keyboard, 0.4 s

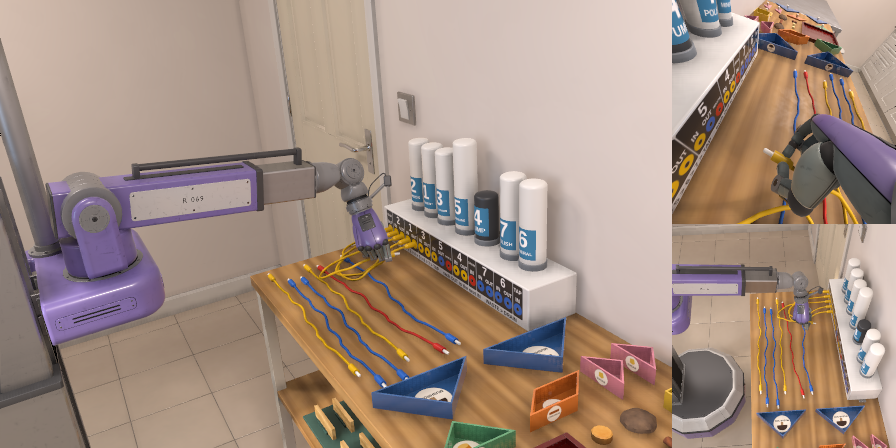R 50 700 1450, 24 93 28, 14 25 -96, 0, tips 17 37 105, 19 57 103, 7 33 70, -8 28 64, -17 31 57. Base. Camera 767, -4 38 92, 99 11 0

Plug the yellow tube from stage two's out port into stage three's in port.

> d19 f18 w54 i1 q12
